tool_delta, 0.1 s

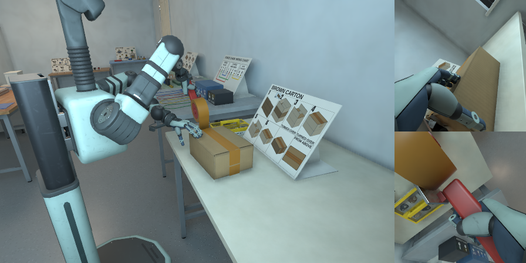R -4 263 1163, 82 38 43, -50 84 22, 0, tips 31 51 88, 16 27 65, 5 26 63, -7 22 60. L -50 416 926, 46 84 -28, -72 54 44, 81, tips 13 10 103, 18 -88 104, 4 -90 106, -11 -91 102. Base. Camera 1282, -2 38 93, 100 5 0

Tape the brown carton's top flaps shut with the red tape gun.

R507509504500501497500t498512493i501510479m500512482r499512480 L500506507496500500491t500501500i500504501m499515501r500500501 B500500500
